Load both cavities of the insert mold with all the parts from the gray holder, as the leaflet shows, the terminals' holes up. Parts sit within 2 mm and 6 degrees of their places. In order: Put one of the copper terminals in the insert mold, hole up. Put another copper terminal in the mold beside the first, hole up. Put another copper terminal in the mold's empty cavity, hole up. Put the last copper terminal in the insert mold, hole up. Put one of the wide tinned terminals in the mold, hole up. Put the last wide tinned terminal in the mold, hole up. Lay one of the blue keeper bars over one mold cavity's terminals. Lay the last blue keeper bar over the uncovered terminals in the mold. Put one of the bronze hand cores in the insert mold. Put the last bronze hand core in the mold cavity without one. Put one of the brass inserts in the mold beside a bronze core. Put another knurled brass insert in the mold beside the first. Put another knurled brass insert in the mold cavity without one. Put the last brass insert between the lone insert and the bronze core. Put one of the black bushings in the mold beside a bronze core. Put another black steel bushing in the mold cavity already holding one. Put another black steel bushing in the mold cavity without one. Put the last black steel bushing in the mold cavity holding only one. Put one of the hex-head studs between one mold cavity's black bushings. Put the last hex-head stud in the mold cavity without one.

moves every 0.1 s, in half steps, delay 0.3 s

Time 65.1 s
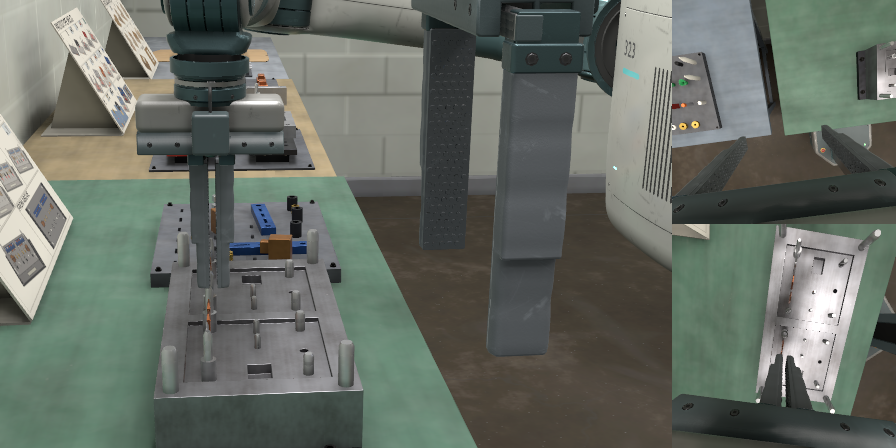C517 R471582471499600499599501511006e482518556 L515543360500600500489500599128e585513332

R508498652
R508498654502498498500
R508500654500496498500e544506637
R506500653500496498528e552504633
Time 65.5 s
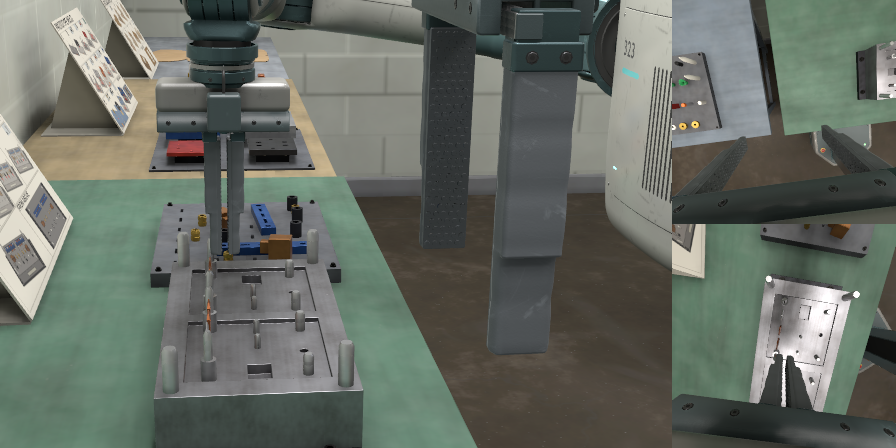C517 R472581495499600500599501512006e484519579 L515543360500600500489500599128e585513331

R506500651
R506498651
R508498652502498500500
R508498652
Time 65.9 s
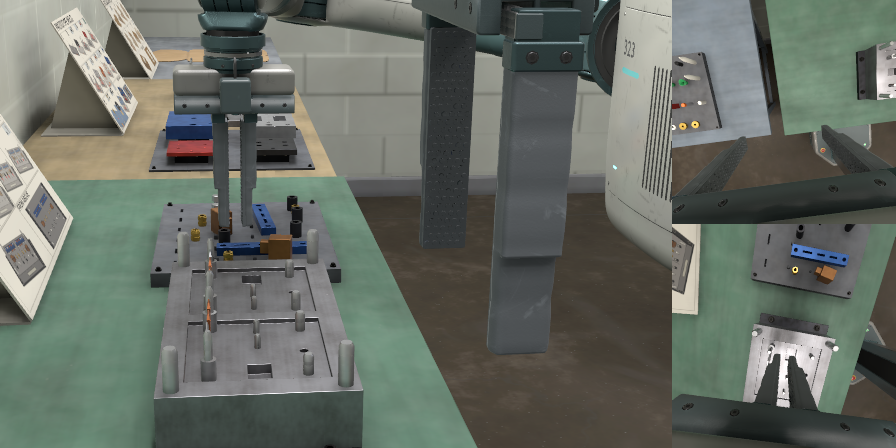C517 R472582519500600499599500514034e493520602 L515543360500600500489500599128e586513331

R508498652502498500500
R506500651500498498500e589510604
R506500651500498498500e593508597
R506500651500496500500
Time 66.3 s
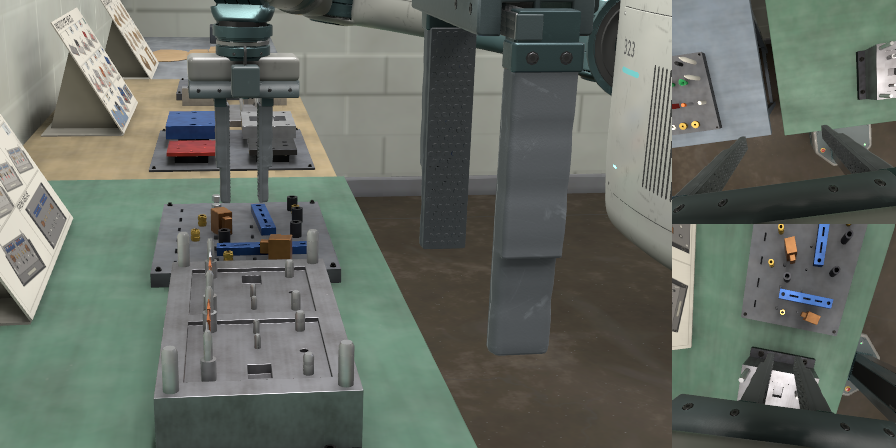C517 R473581544499600500599501515034e505523622 L515543360500600500489500599128e586513331

R506498651
R506502651
R507510649502498500500
R506526645
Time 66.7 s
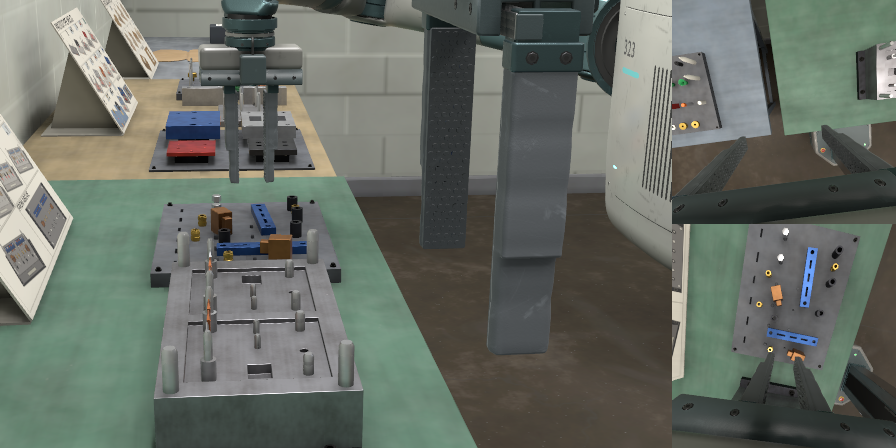C517 R474582568500600499599500517034e521524639 L515543360500600500489500599128e586513331

R506542637502498500500
R506558618
R505570594502498500500
R504568563e534516514
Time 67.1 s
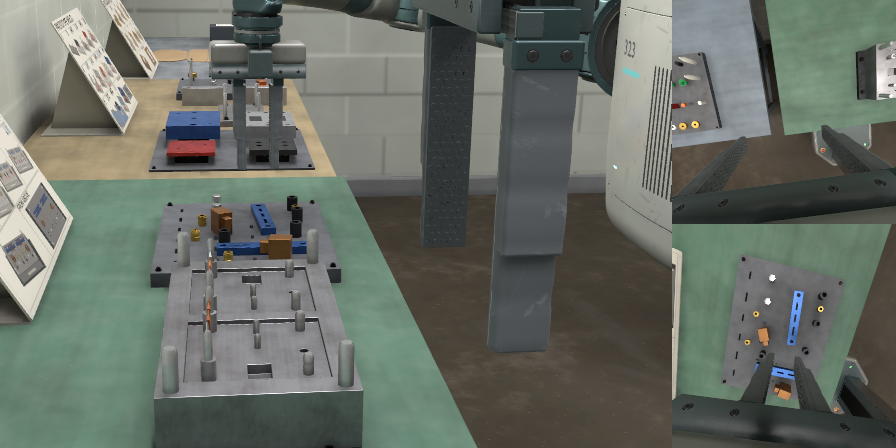C517 R474585592500600499598500518034e537528649 L515542360500600500489500599128e585513331

R504556536e517510506
R503536515e506504501
hold
hold
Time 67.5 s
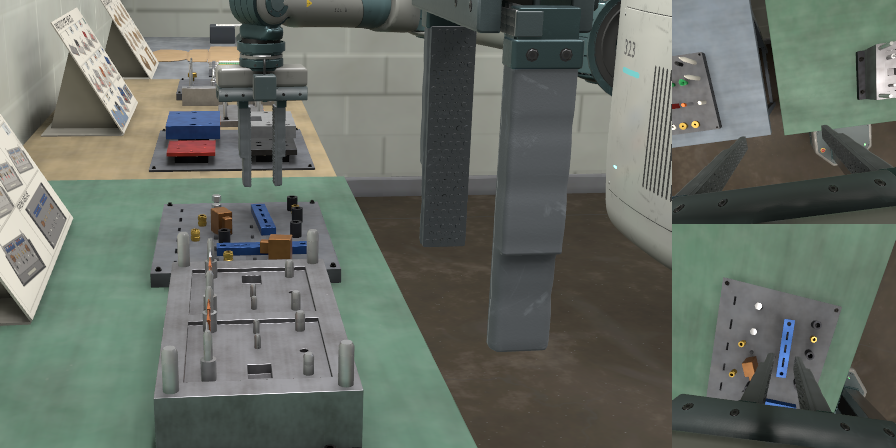C517 R475596604500600500598500519034e544531653 L515542360500600500489500599128e585513331

hold
hold
R502522500
R502544498
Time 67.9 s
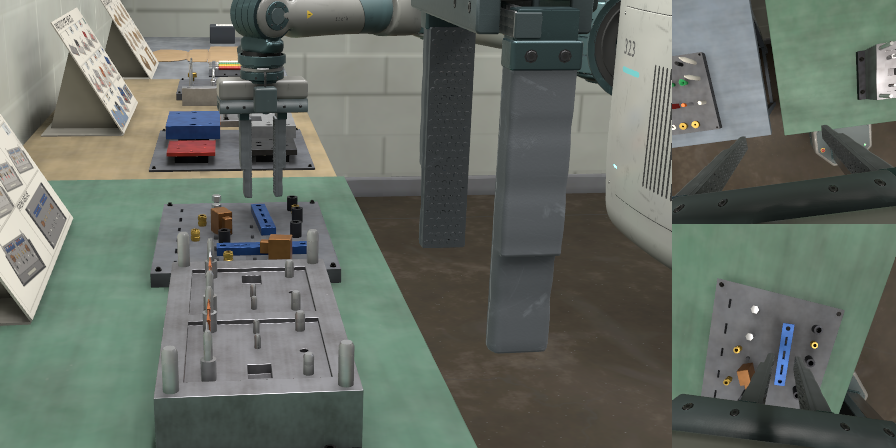C517 R475598605500600500598500519034e545531653 L515542360500600500489500599128e585513331

R502556500
R500550500
R502534500
hold
hold
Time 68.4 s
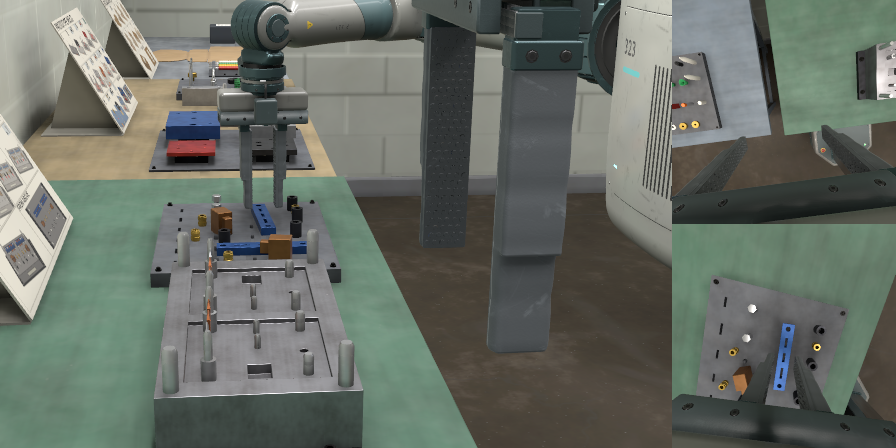C517 R475605605500600500598500519034e545533653 L515542360500600500489500599128e585513331

hold
hold
R502498500500500500466
hold
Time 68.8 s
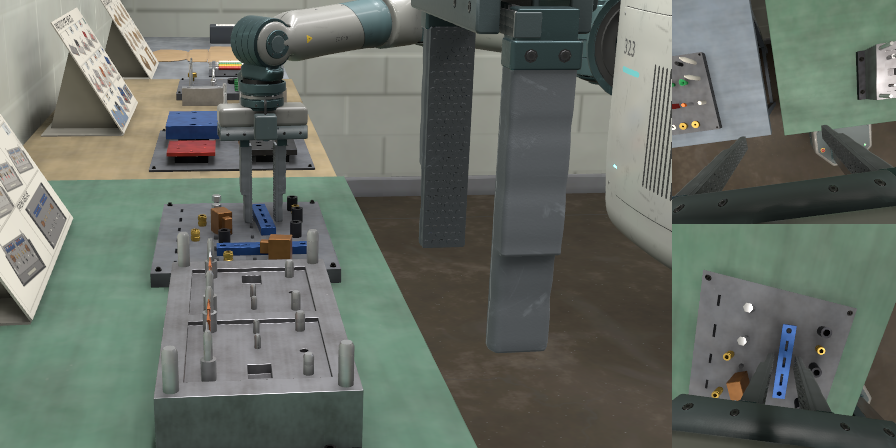C517 R475608605500600500598500519034e545534653 L515542360500600500489500599128e585513331

hold
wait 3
R501484496
R500464490
R499432467
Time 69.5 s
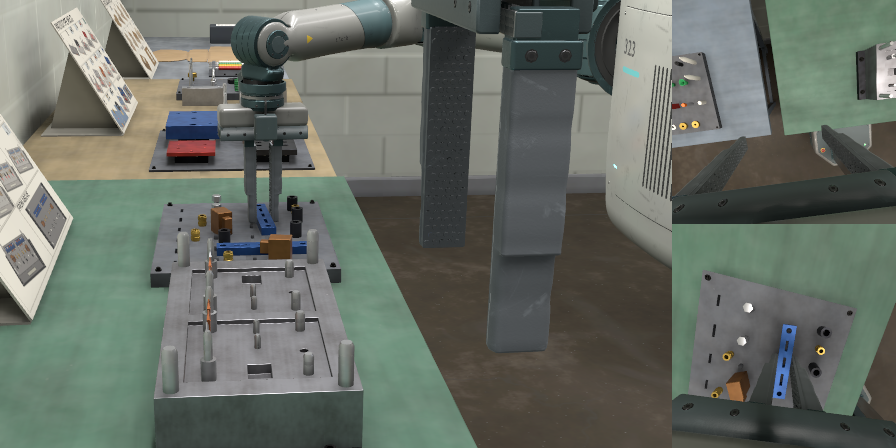C517 R475608605500600500598500519021e545534653 L515542360500600500489500599128e585513331

R500408445
R499400416500502500500e445468471
R499402395
R499416381
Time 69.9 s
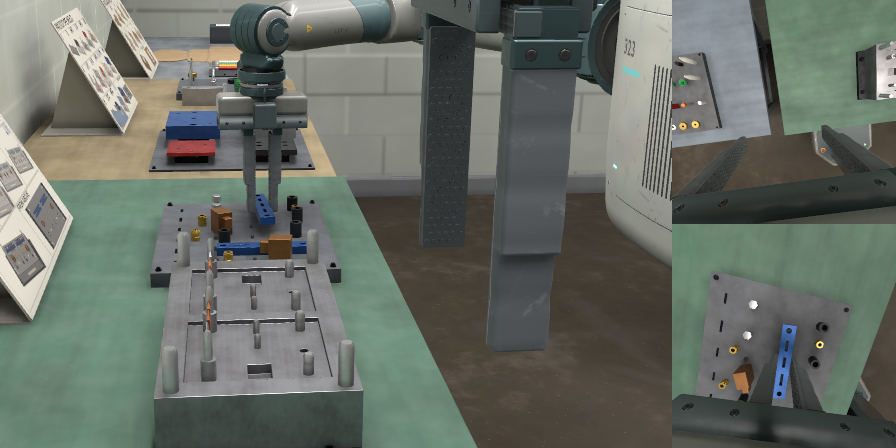C517 R474600601500600500598500519021e543532652 L515542360500600500489500599128e585513331

R499428370500502498500
R499446362
R498462356498502500500e400474424
R499480354498502500500e400480416
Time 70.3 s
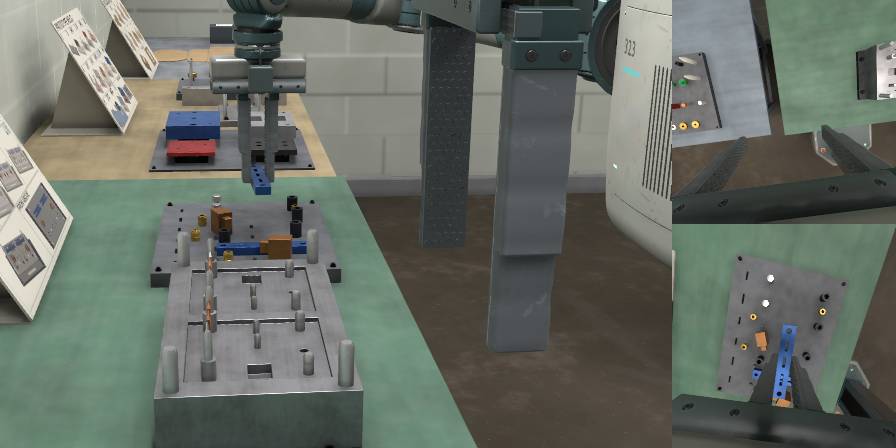C517 R474586582500600500598500517021e530527645 L515543360500600500489500599128e585513331

R497490352e402480408
R497496352498504500500
R497496350
R497496350
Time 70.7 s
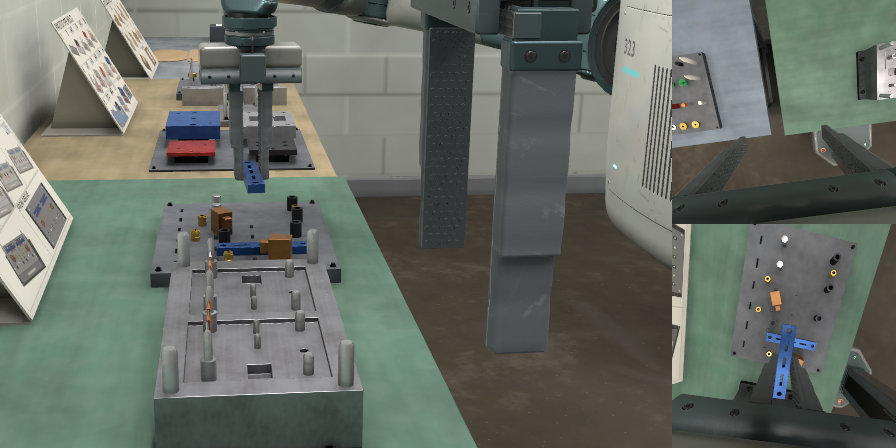C517 R473581559500600501599500516021e514523632 L515543360500600500489500599128e585513331

R497498350500502502500
R499498352500502502500
R499498352e429488369
R499498352498502502500e438486367
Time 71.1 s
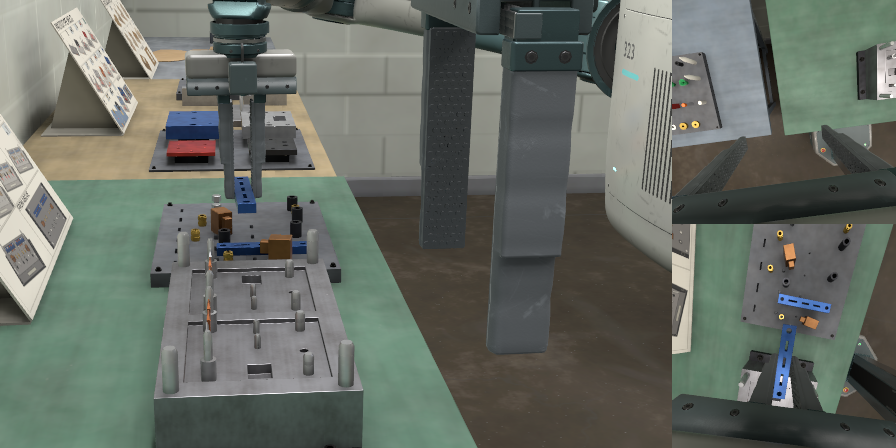C517 R472581534501600500599499515021e499521614 L515543360500600500489500599128e585513332

R497498352498504502500
R497498352
R497498352
R497498352498502500500
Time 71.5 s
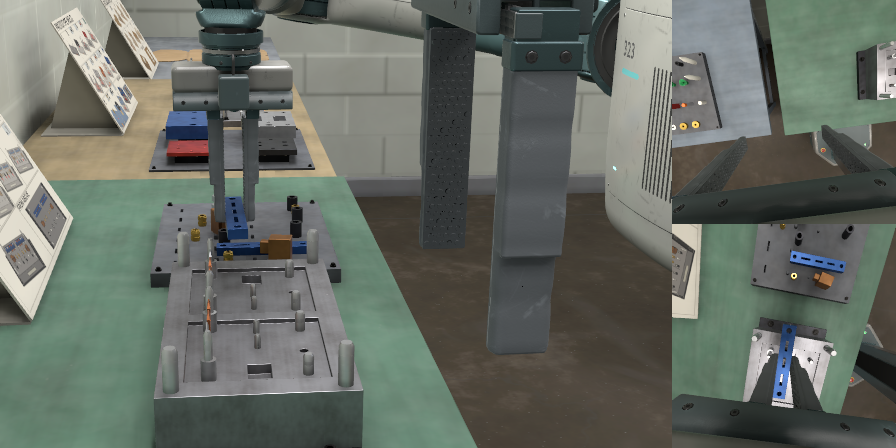C517 R472581509500600501599500513021e489519592 L515543360500600500489500599128e585513331

R497498354
R498498358500504502500
R498498366
R499502389
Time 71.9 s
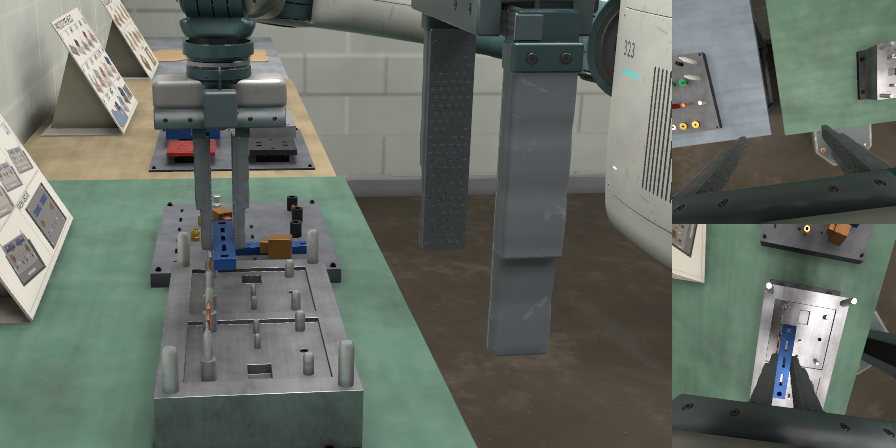C517 R471581485501600500599499512021e483518569 L515543360500600500489500599128e585513331

R499504414498502502500
R499512449
R500516473
hold
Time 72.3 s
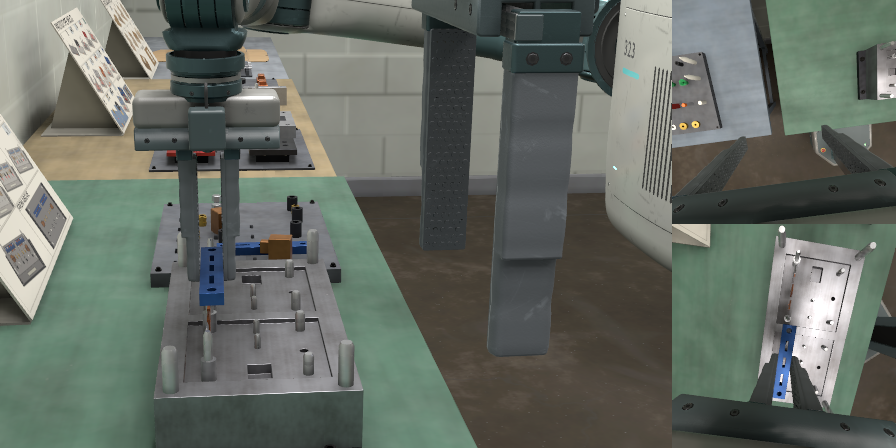C517 R470582465500600501599500510021e482518549 L515543360500600500489500599128e585513331

R502506498
hold
hold
R502498502
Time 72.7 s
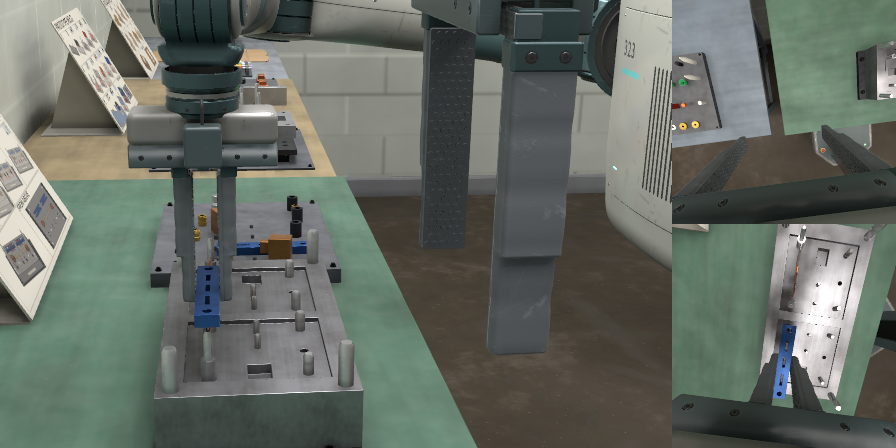C517 R470584461500600500600500510021e482520546 L515543360500600500489500599128e585513332

hold
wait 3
R501498504
hold
hold
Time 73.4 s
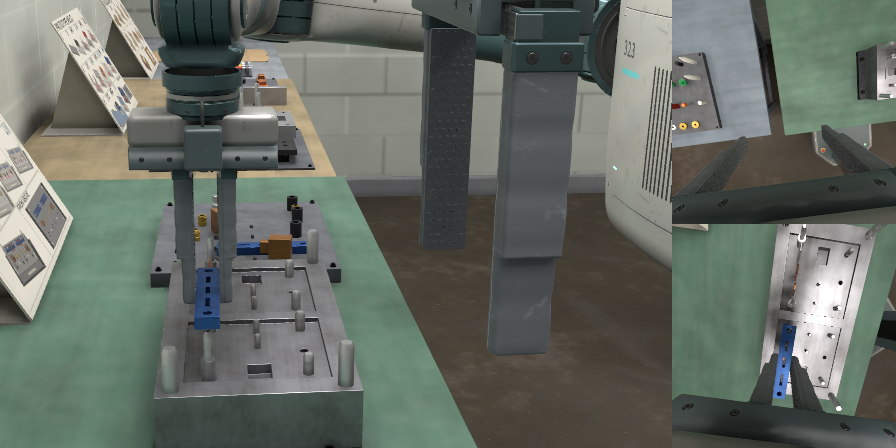C517 R470584461500600500600500510021e482520546 L515543360500600500489500599128e585513331

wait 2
R503500503
R504502501
R504506501
R502510502
R502514502
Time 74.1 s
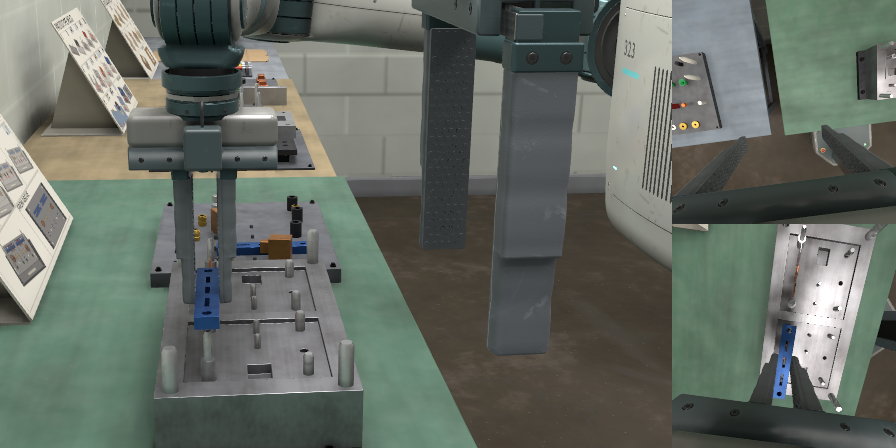C517 R470584462500600500600500510021e482520546 L515543360500600500489500599128e585513331

R502516502
hold
hold
hold
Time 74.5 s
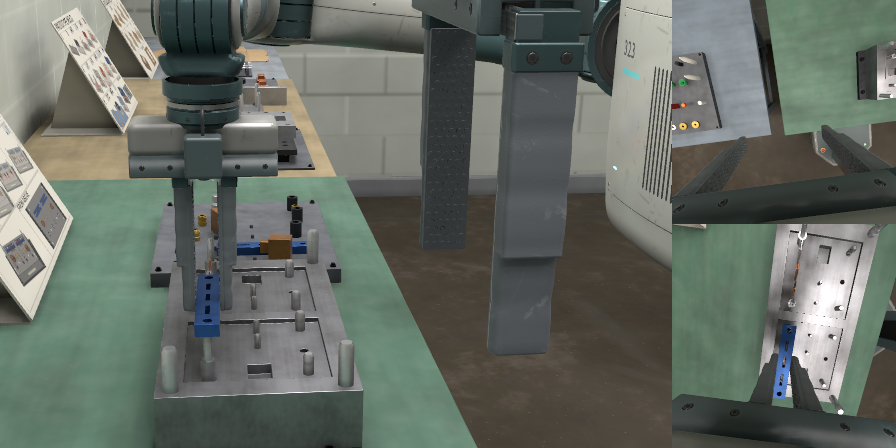C517 R470587461500600500600500510021e482522546 L515543360500600500489500599128e585513331

hold
R502508502
R502518502
R502524502
R502522502
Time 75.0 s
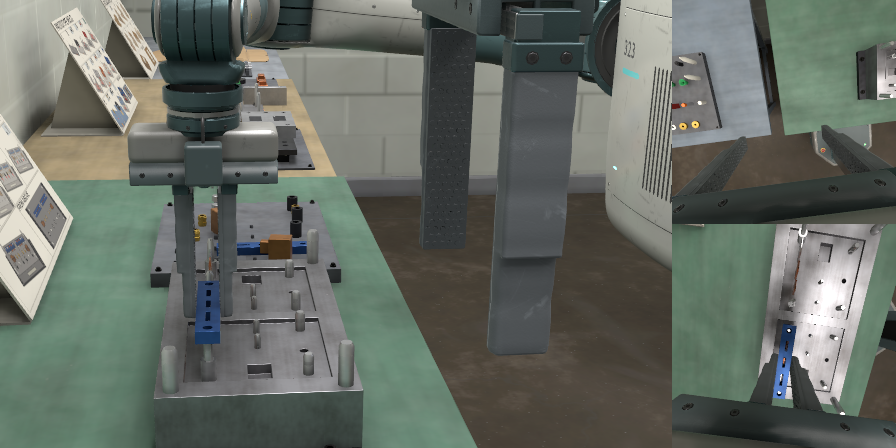C517 R470588461500600500600500510021e482522546 L515543360500600500489500599128e585513331

R502516502
hold
hold
hold
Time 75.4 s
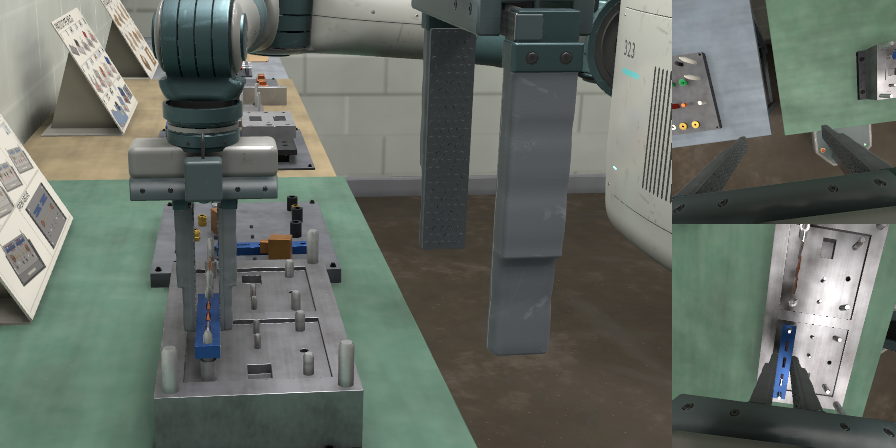C517 R470592461500600500600500510021e482525546 L515543360500600500489500599128e585513331

R503498503500500500510
R503498503500500500509
hold
hold
R502496502
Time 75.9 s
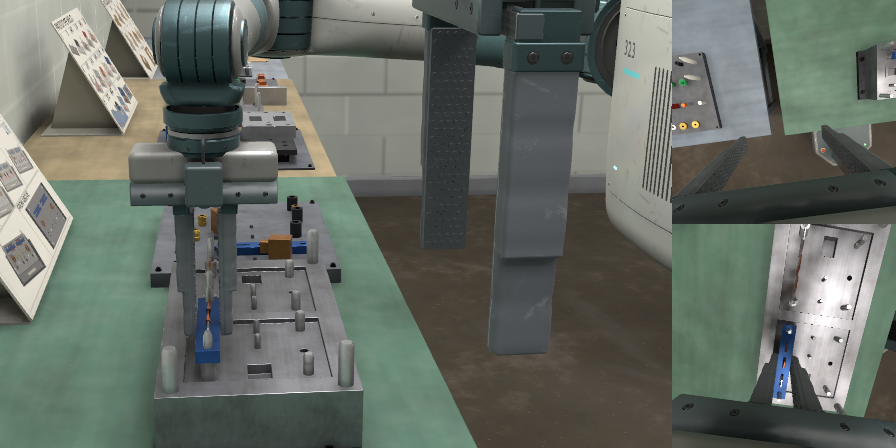C517 R470592462500600500600500510031e482525546 L515543360500600500489500599128e585513331

R501484504500498500500
R502468511500496500500
R504450530500488500500
R506438553500480500500
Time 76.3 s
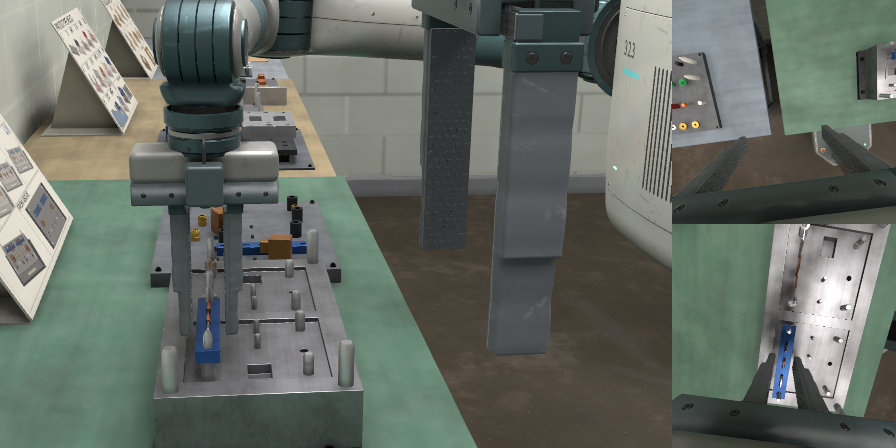C517 R470592462500600500599500510030e482525546 L515543360500600500489500599128e585513331

R508444582500468500500
R511458603500458500500
R512476618500452500500
R511486622500450500500e511496613
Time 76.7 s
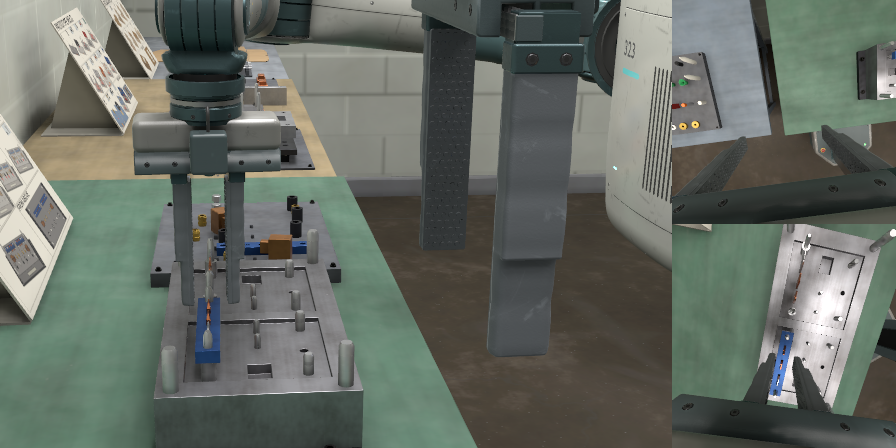C517 R471583468500600500598500520030e482520553 L515543360500600500489500599128e585513331

R513494624500450500500
R513498624500450498500
R513498624502448498500
R513498624502448498500
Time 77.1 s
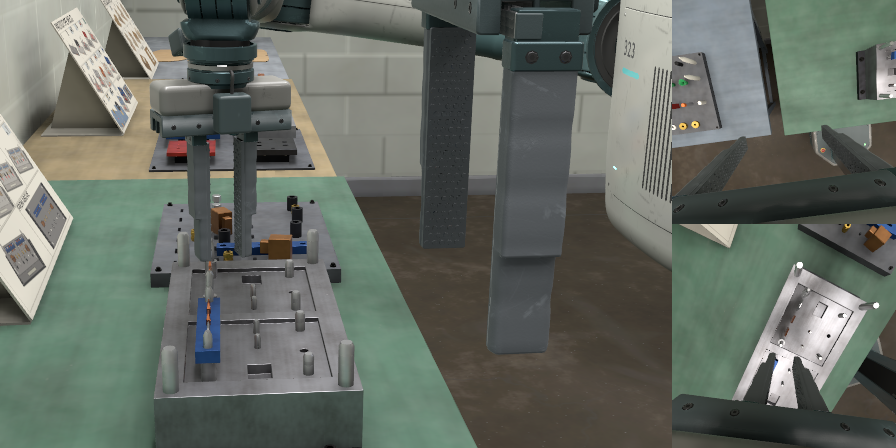C517 R472580487499600499589501546030e483519572 L515543360500600500489500599128e585513331

R513498624502450500500
R513500624500450500497
R513500624500450498500
R512500626500448498500e552510604
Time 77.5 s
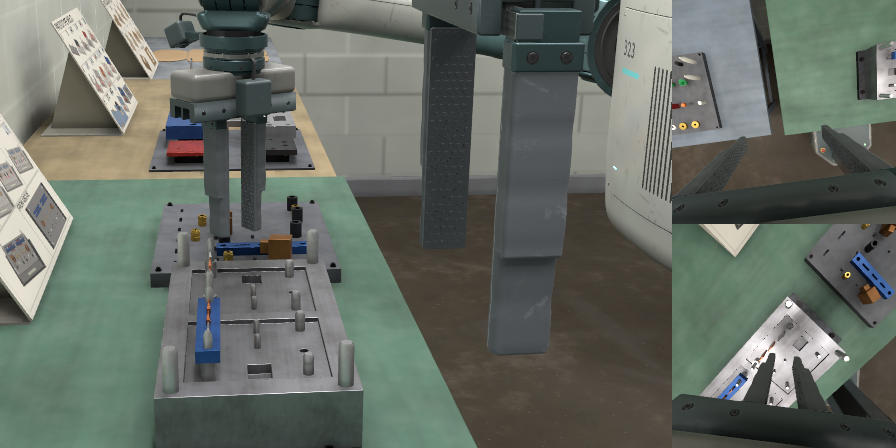C517 R474580507499600500572501569030e488521591 L515543360500600500489500599128e585513331

R513500624502448498500e558508606
R513498624502450500500e563510603
R513498624502450500500e568512600
R513500624500450500500e571512592
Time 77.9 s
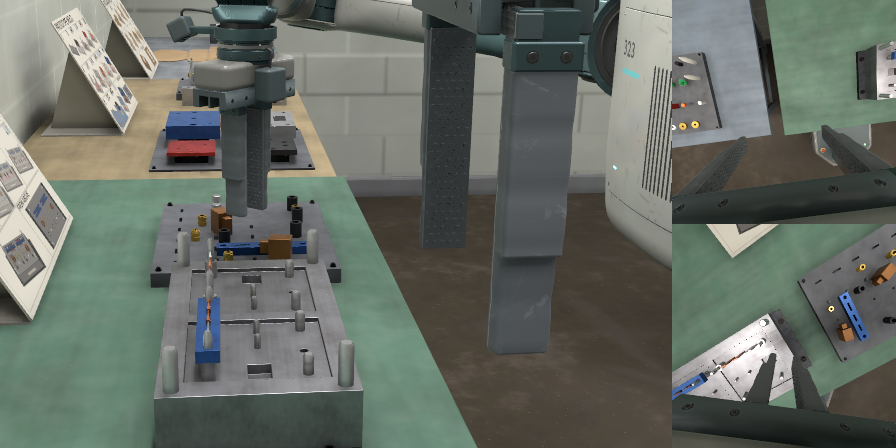C517 R475581527500600499549501587027e496523610 L515543360500600500489500599128e586513331

R513510624500448498500e576518591
R513522624502450498500e577524585
R512538618502452500500e578530579
R510556607502456500500e576530571
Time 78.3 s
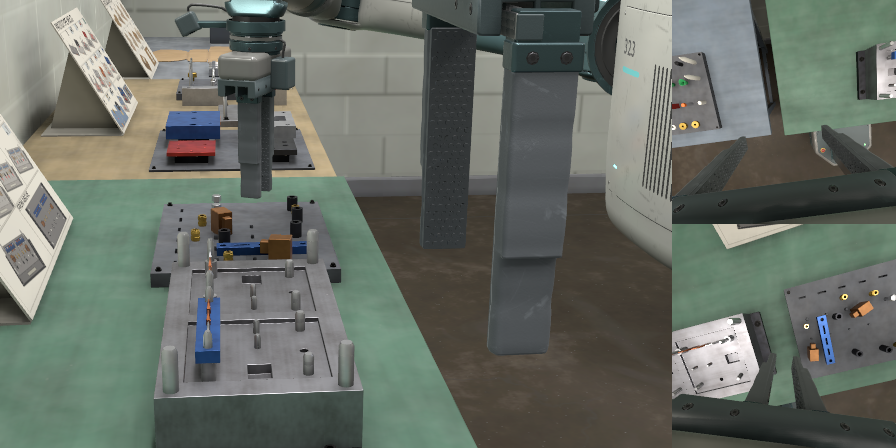C517 R477581547500600499522501597027e508525626 L515543360500600500489500599128e586513331

R509570586500464500500
R508576565500474500500
R503562540502484500500
R503546521
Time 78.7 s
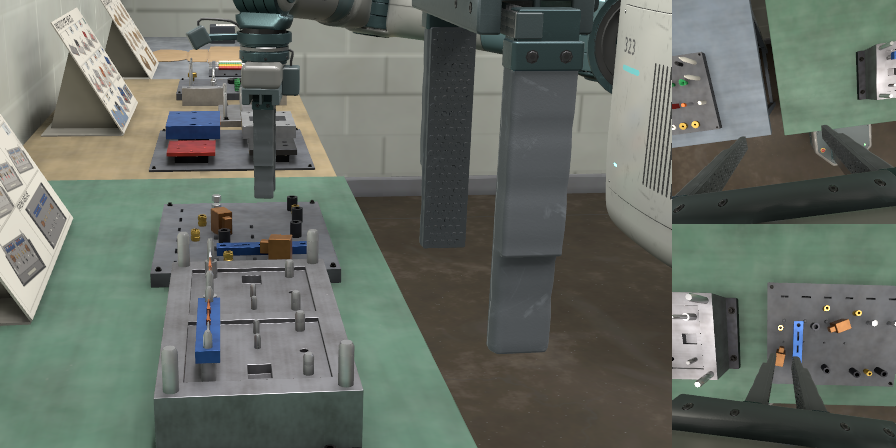C517 R478589565500600499497501600027e521530638 L515543360500600500489500599128e585513331

R503526507
hold
hold
hold
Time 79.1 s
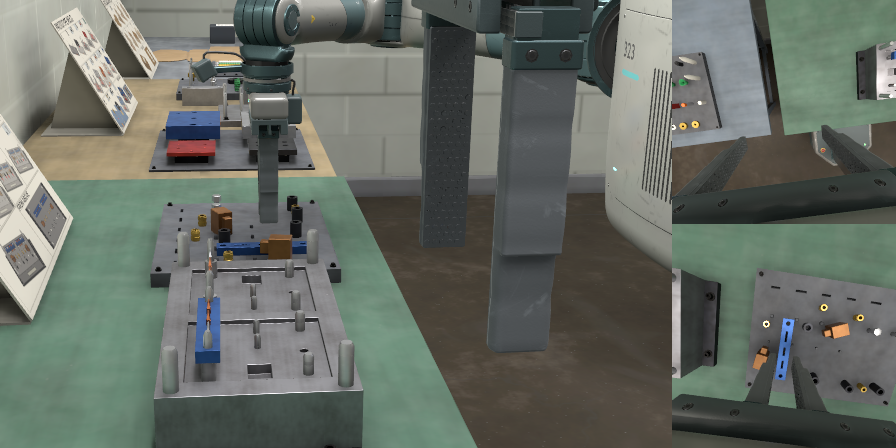C517 R479598570500600500490500599027e524533641 L515542360500600500489500599128e585513332

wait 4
R502498498
hold
hold
hold
R502522500
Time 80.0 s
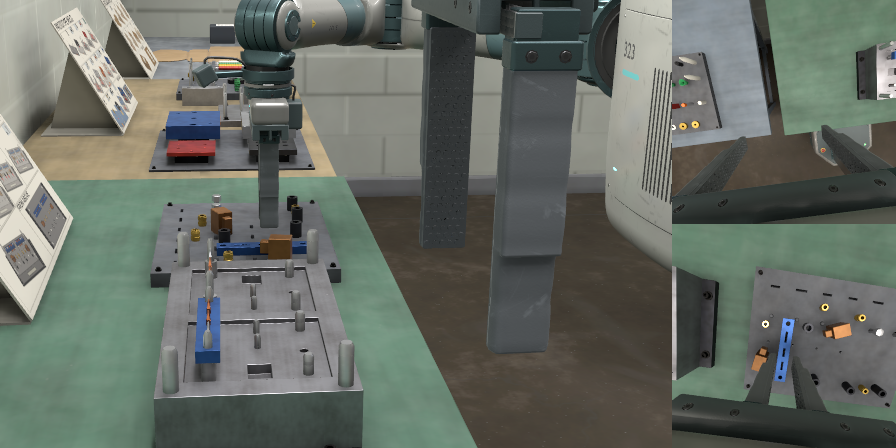C517 R479599570500600500490500600027e524534641 L515543360500600500489500599128e585513332

R502544500498498500500
R502556500
R502552502
R502534502
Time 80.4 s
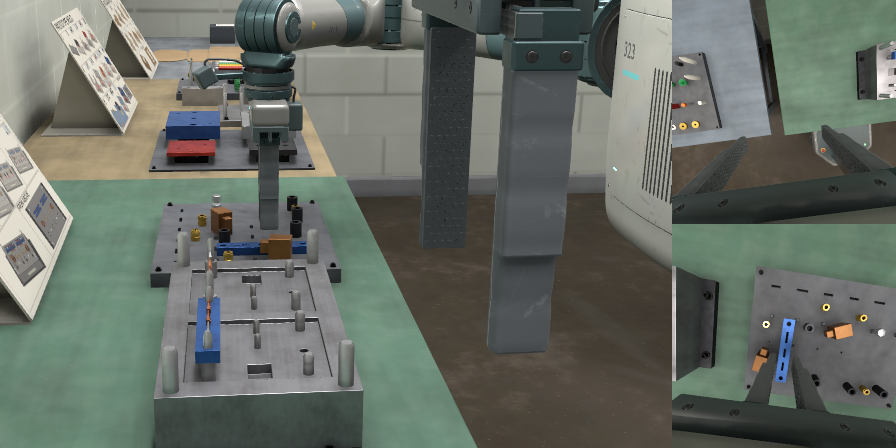C517 R479601569500600500490500599027e524535641 L515543360500600500489500599128e585513332

hold
hold
hold
R502498500500500500473
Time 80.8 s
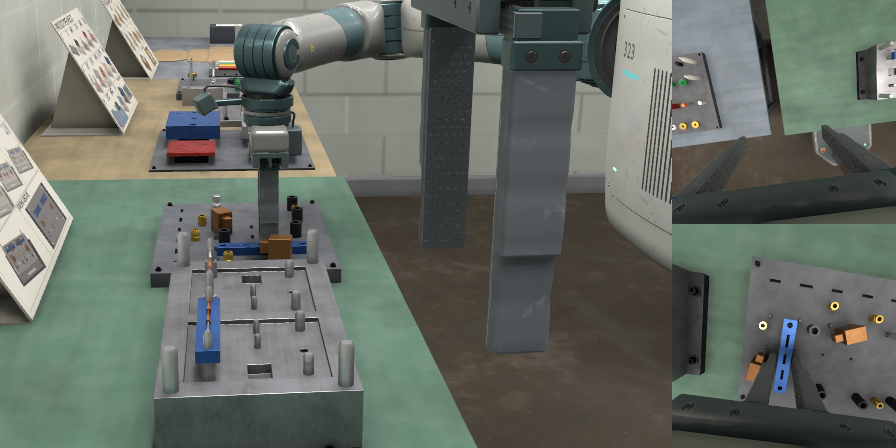C517 R479608570500600500489500599027e525538641 L515543360500600500489500599128e585513332

hold
hold
hold
hold
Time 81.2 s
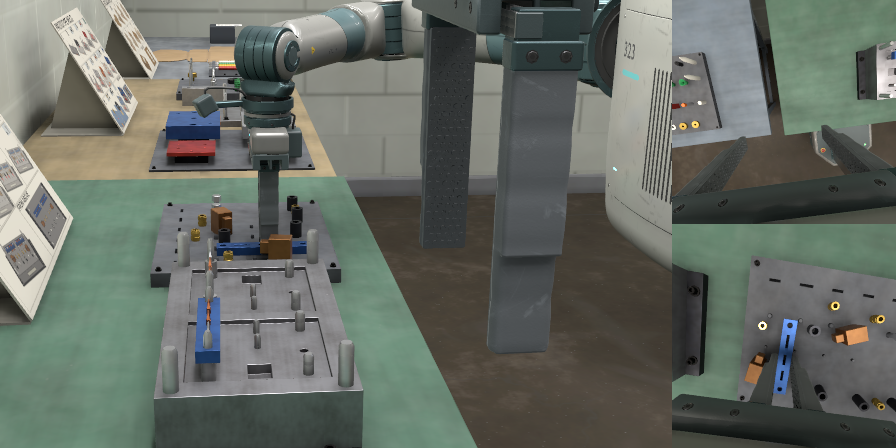C517 R479608570500600500489500599021e525538641 L515543360500600500489500599128e585513332

hold
R502484500
R502466500
R500434498500502500500
R501408496500504500500e489460493
R499396485500510500500
R496396470502518500500
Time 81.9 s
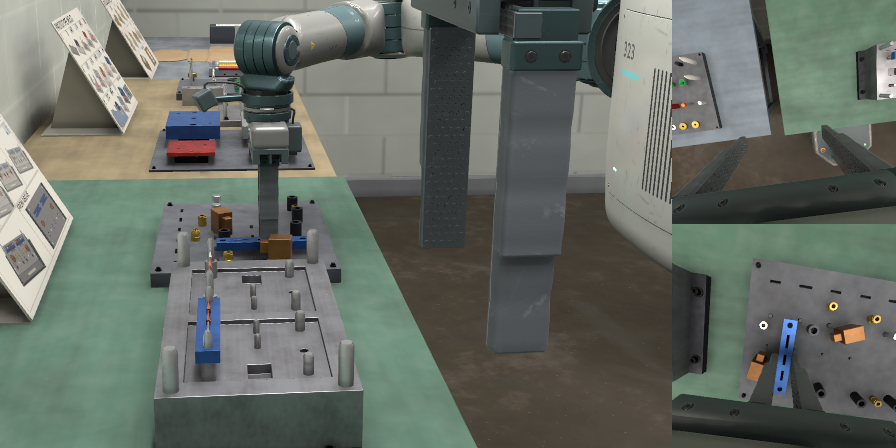C517 R479604569500600500489500599021e524536641 L515543360500600500489500599128e585513332

R495414452500530500500
R490432436500540500500
R490454428500546500500
R489472424500548500500
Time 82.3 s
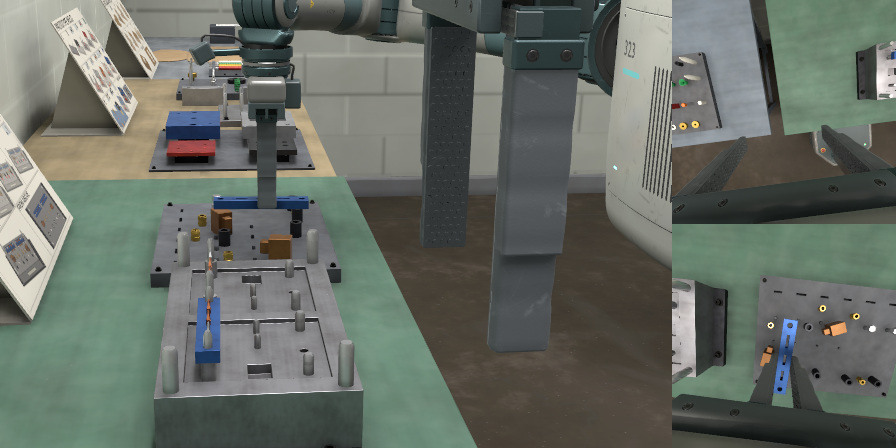C517 R478588565500600500498500600021e521529638 L515542360500600500489500599128e585513331

R489484424500550500500
R489492422500550500500e444486440
R489496422500550500500
R489498424500550500500
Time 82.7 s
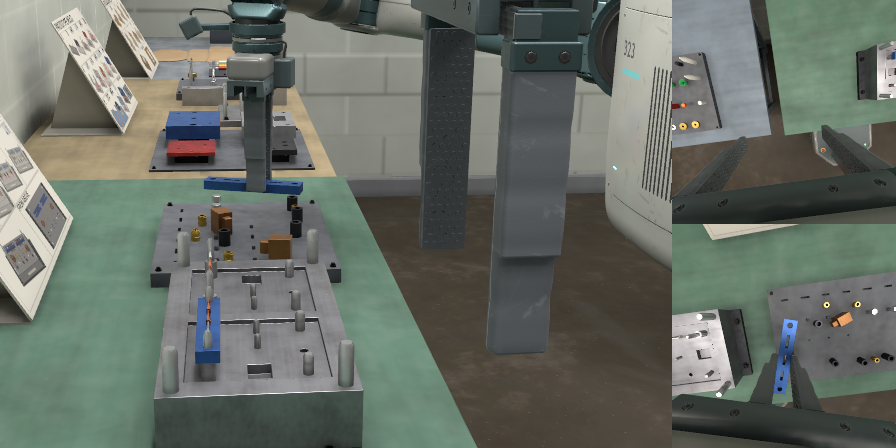C517 R476582553500600500525500597021e511526629 L515543360500600500489500599128e585513331

R489498424498550502500
R489498424498550502500
R489498424500550502500
R489498422500550500500
